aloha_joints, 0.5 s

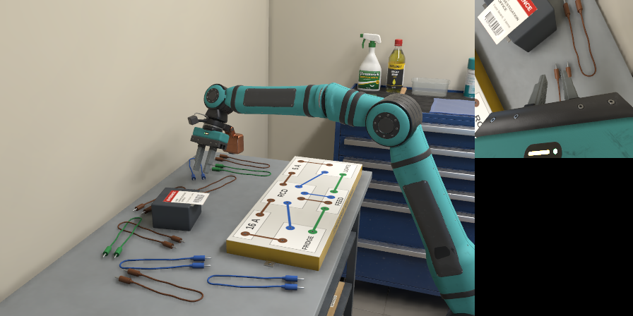R joints 36 22 75 29 83 88, 785 -397 95, 29 38 -88, 79 -61 -1, 28. Base. Camera 721 1123 703, -3 -93 -35, -100 4 -1
[0.631, 0.380, 1.306, 0.502, 1.456, 1.540, 0.25, 0.000, 0.000, 0.000]

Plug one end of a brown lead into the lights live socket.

[0.629, 0.380, 1.342, 0.516, 1.401, 1.549, 0.25, 0.000, 0.000, 0.000]
